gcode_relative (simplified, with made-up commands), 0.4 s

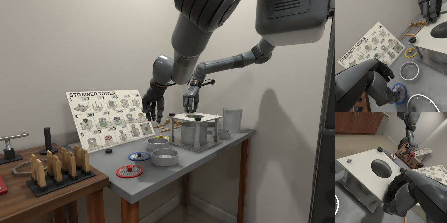R 504 -157 157, 1 -3 -100, 3 100 -3, 36, tips 17 20 124, 26 72 125, 6 73 124, -13 40 67. L 471 196 165, -2 2 -100, -94 35 2, 38, tips 17 -19 124, 26 -74 124, 6 -74 124, -13 -40 66. Base. Camera -35 775 312, 60 -79 -15, -80 -61 0

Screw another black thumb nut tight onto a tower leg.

T1 G91 G1 X0.0 Y0.8 Z1.2 A0.6 B0.4 C35.3 S35.7
